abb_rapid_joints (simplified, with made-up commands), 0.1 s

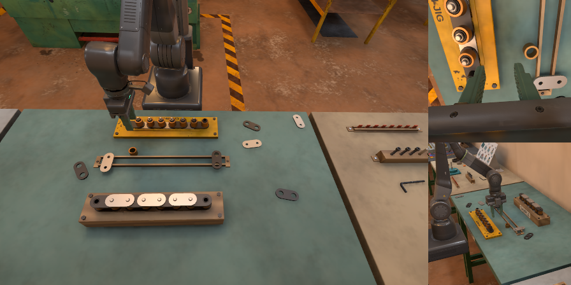R joints 6 17 114 0 49 -97, 365 -98 100, 0 0 -100, 100 1 0, 39. Torso joints 441. Base. Camera 837 140 626, -60 5 -80, 2 100 5
MoveAbsJ [5.9,16.7,114.3,-0.2,49.0,-96.6], v10, fine, tool0;
g_MoveTo 38.6;
Set_torso [441.4];
Set_base [0.0,0.0,0.0];

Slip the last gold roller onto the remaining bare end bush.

MoveAbsJ [5.4,23.2,108.0,-0.1,48.8,-96.1], v400, fine, tool0;
Set_base [0.0,-0.1,0.0];
